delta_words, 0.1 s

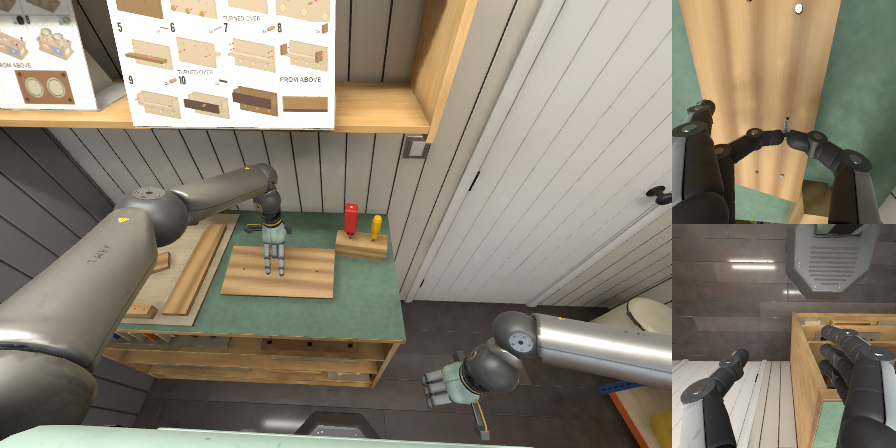R 285 739 110, -1 100 -1, -100 -1 -5, 83, tips 0 -51 146, 23 50 147, 0 50 147, -23 50 147. L -197 697 514, 0 100 -4, 5 4 100, 2, tips 0 12 129, 23 -82 143, 0 -8 131, -23 -90 139. Base. Head 2 47. Camera 1641, 0 73 68, 100 0 0

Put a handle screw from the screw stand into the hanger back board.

R close 1t500500500i500500500m500500500r500500500 L left 2 down 5 away 1 close 2t500498499i500500500m500504497r500498499 B500500500 E499500
